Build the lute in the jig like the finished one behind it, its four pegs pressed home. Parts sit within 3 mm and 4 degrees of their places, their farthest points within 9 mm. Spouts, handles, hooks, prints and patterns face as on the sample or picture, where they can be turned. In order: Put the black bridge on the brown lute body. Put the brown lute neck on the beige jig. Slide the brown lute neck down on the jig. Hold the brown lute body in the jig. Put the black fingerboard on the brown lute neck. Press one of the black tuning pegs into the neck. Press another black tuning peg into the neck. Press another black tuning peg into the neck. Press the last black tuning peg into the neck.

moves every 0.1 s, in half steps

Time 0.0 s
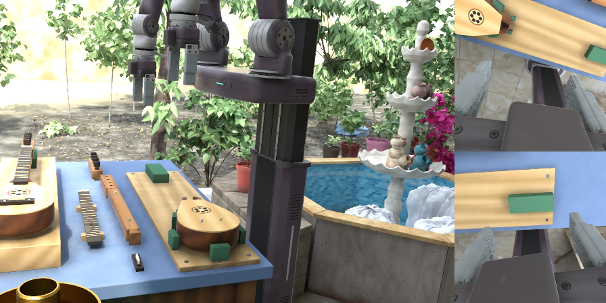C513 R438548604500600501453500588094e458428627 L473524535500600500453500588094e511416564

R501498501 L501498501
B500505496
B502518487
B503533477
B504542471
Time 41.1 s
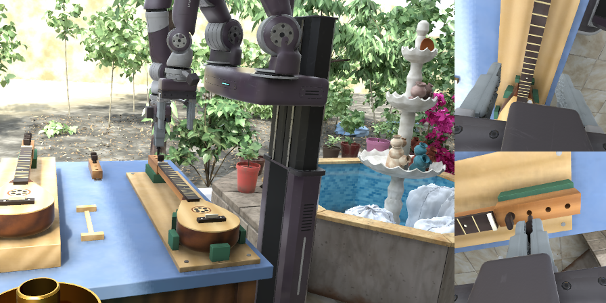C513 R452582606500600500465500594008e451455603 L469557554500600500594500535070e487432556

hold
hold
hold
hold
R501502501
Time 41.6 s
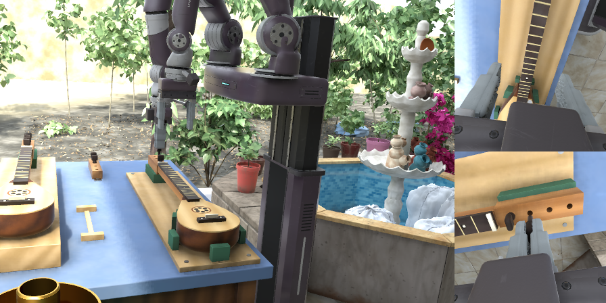C513 R453583606500600500465500594008e450456603 L469557555500600500593500535070e487432556

R501506501
R501508501
R503510500
R503510500
R500508500
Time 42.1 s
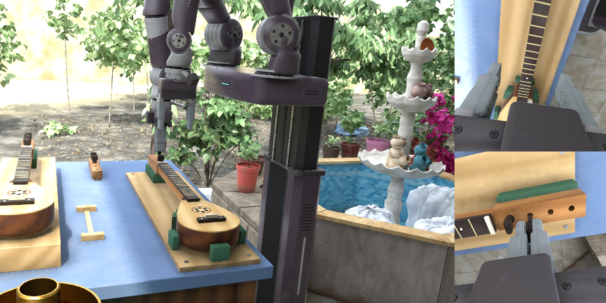C513 R453586606500600500465500594008e450458602 L469557554500600500593500535070e487432556

R500508500
R503510500
R503510500
R500510500
R500510500
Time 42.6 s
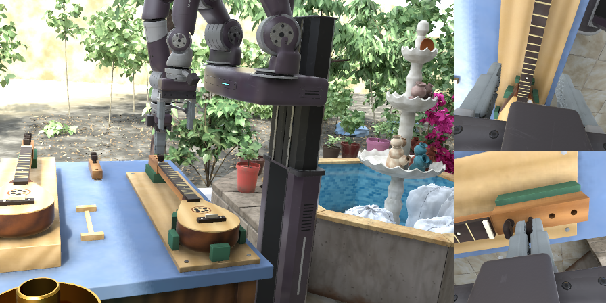C513 R453588606500600500465500594008e449461601 L469557555500600500593500535070e487432556

R501512501
R501512501
R501510501
R501514501
R501516501
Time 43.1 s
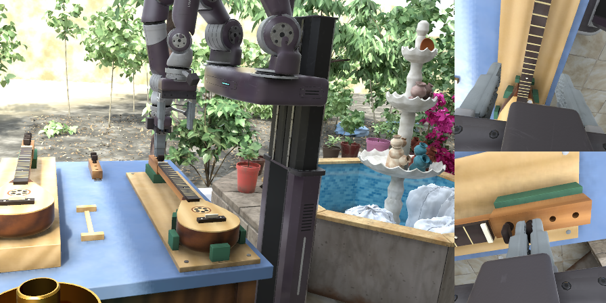C513 R453591606500600500465500594008e448463601 L469557554500600500593500535070e487432556

R500518500
R501516501
R501516501
R501520501
R501522501
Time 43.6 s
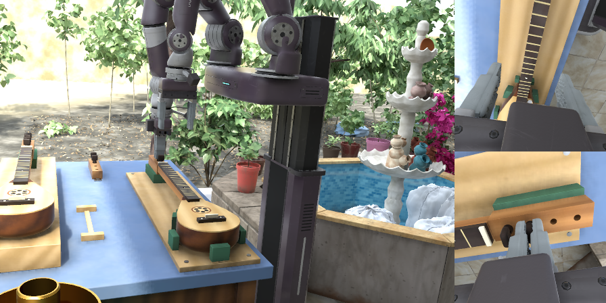C513 R453592606500600500465500594008e448465601 L469557555499600500593501535070e487432556

hold
hold
R501510501
R501502501501500499513
R501500501
hold
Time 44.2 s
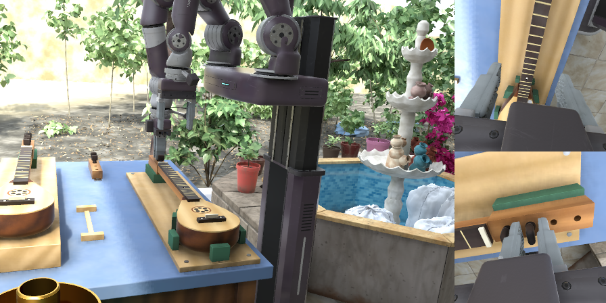C513 R452592606500600501465500594021e448465600 L469557554500600500593500535070e487432556

hold
R503494500
R503484500
R500472500
R497464503499500501500
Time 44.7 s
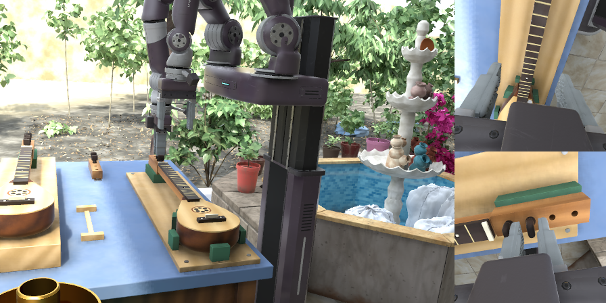C513 R452588605500600500465500594021e449462601 L469557554500600500593500535070e487432556

R487460505
R471468511
R454478518
R432490524
R415498528
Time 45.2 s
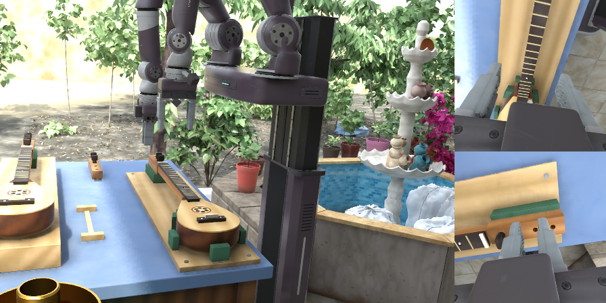C513 R440582610500600500465500594021e445454610 L469557554500600500593500535070e487432556

R404502531
R398502534500498500500
R397502536
R397502536
R403504536501500501500
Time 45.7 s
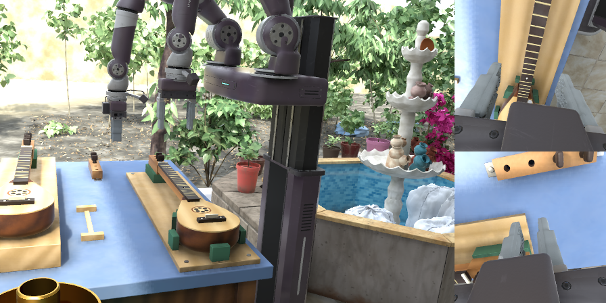C513 R412583620501600499464501593021e433458624 L469557555500600500593500535070e487432556

R412508531
R426514525
R443520518501498501500
R462528512
R479532505
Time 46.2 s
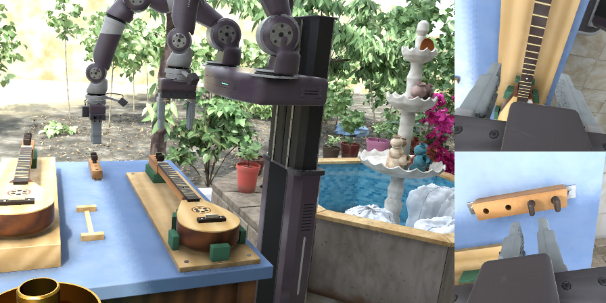C513 R396589625501600500463500593021e426467631 L469557555500600500593500535070e487432556

R492532503
R500528500
R503516500
R501504499
hold
hold
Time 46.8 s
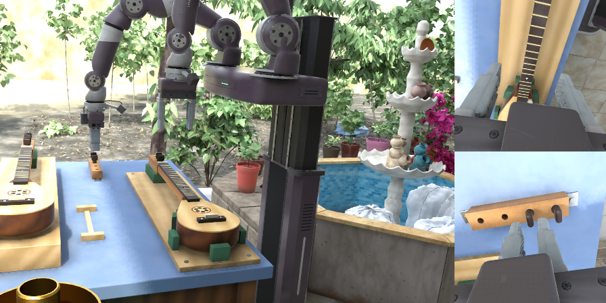C513 R396594626500600500463500593021e425473631 L469557555500600500593500535070e487432556

R503510500
R503524500
R503534500
R503536500499500501500
R503528500
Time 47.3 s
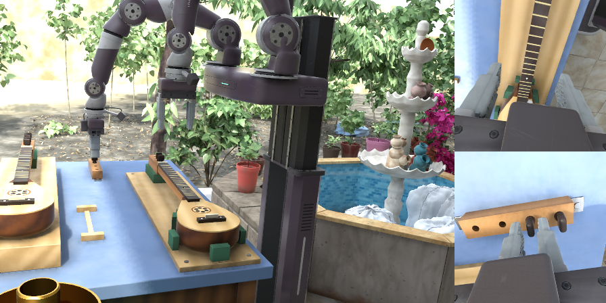C513 R396601626500600500463500593021e423479630 L469557555500600500593500535070e487432556

R501514501
hold
hold
R501498499500500500479
hold
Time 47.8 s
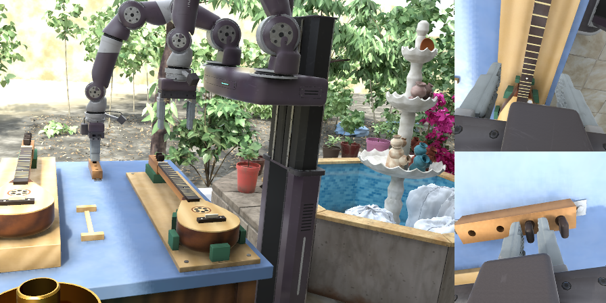C513 R396603626500600500463500593012e423481630 L469557555500600500593500535070e487432556

hold
hold
R503496500
R503486500
R503472500
R503456500
